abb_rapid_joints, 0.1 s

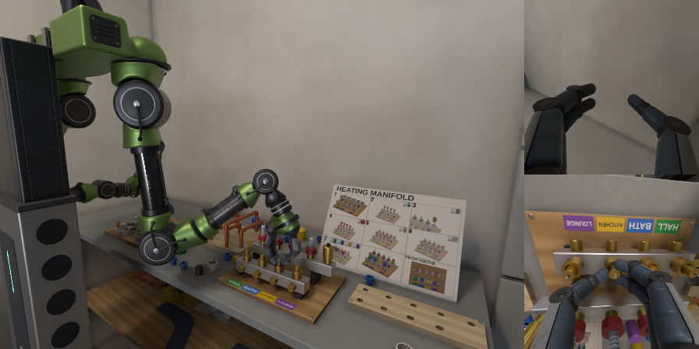R joints 47 -3 128 -20 -96 -151, 305 -506 98, -2 9 -100, -12 99 9, 5, tips 0 -11 144, 12 12 146, -12 10 146. L joints 0 -50 142 1 -15 -1, 394 221 285, 88 0 47, 47 0 -88, 44, tips 0 31 145, 12 -30 147, -12 -30 147. Torso joints 645. Base. Camera -349 -887 481, 81 56 -17, 57 -82 0
T_ROB_R: MoveAbsJ [47.1,-2.7,127.8,-19.8,-95.7,-151.3], vmax, fine, tool0;
T_ROB_R: g_MoveTo 5.0;
T_ROB_R: Set_thumb [0.0,-11.1,143.9];
T_ROB_R: Set_index [11.5,11.5,146.4];
T_ROB_R: Set_middle [-11.5,10.4,145.5];
T_ROB_L: MoveAbsJ [0.3,-49.5,142.1,1.4,-14.7,-1.4], vmax, fine, tool0;
T_ROB_L: g_MoveTo 44.4;
T_ROB_L: Set_thumb [0.0,31.5,145.4];
T_ROB_L: Set_index [11.5,-30.0,146.7];
T_ROB_L: Set_middle [-11.5,-30.0,146.7];
Set_torso [645.3];
Set_base [0.0,0.0,0.0];

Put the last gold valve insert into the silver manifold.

T_ROB_R: MoveAbsJ [46.9,-1.7,128.9,-19.9,-97.7,-151.8], vmax, fine, tool0;
T_ROB_R: g_MoveTo 9.5;
T_ROB_R: Set_thumb [0.0,-14.1,143.9];
T_ROB_R: Set_index [11.5,14.5,146.3];
T_ROB_R: Set_middle [-11.5,13.5,145.5];
T_ROB_L: MoveAbsJ [0.4,-49.6,142.1,1.6,-14.8,-1.6], vmax, fine, tool0;
T_ROB_L: g_MoveTo 44.5;
T_ROB_L: Set_thumb [0.0,31.7,145.4];
T_ROB_L: Set_index [11.5,-30.3,146.8];
T_ROB_L: Set_middle [-11.5,-30.3,146.8];
